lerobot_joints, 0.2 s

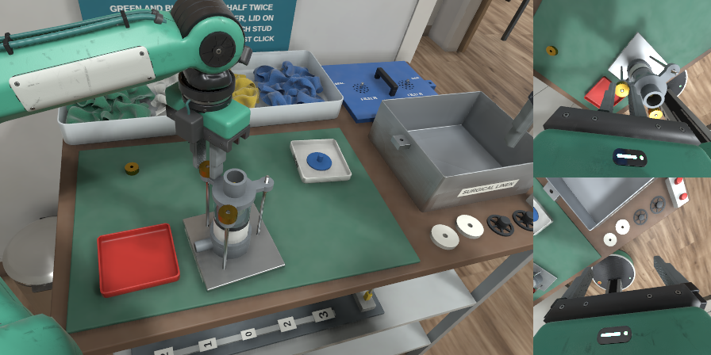R joints 107 44 -87 100 -76 102 -122, 570 -221 259, 0 0 -100, 0 -100 0, 110. L joints 95 61 -82 120 98 -99 -149, 485 285 176, 0 -1 -100, -48 -88 1, 23. Torso joints 592. Base. Camera 77 190 591, 70 1 -72, 13 -98 12
{"right_j1.pos": 106.7, "right_j2.pos": 44.4, "right_j3.pos": -87.3, "right_j4.pos": 100.3, "right_j5.pos": -75.5, "right_j6.pos": 101.9, "right_j7.pos": -122.3, "right_grip.pos": 100, "left_j1.pos": 95.2, "left_j2.pos": 61.4, "left_j3.pos": -82.3, "left_j4.pos": 120.1, "left_j5.pos": 98.5, "left_j6.pos": -98.6, "left_j7.pos": -149.3, "left_grip.pos": 21, "t1.pos": 591.5, "forward.pos": 0.0, "left.pos": 0.0, "turn_left.pos": 0.0}

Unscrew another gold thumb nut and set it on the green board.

{"right_j1.pos": 106.9, "right_j2.pos": 44.3, "right_j3.pos": -87.3, "right_j4.pos": 100.1, "right_j5.pos": -75.4, "right_j6.pos": 102.0, "right_j7.pos": -122.3, "right_grip.pos": 100, "left_j1.pos": 96.9, "left_j2.pos": 61.4, "left_j3.pos": -84.1, "left_j4.pos": 119.6, "left_j5.pos": 99.3, "left_j6.pos": -98.1, "left_j7.pos": -122.2, "left_grip.pos": 12, "t1.pos": 590.0, "forward.pos": 0.0, "left.pos": 0.2, "turn_left.pos": 0.0}
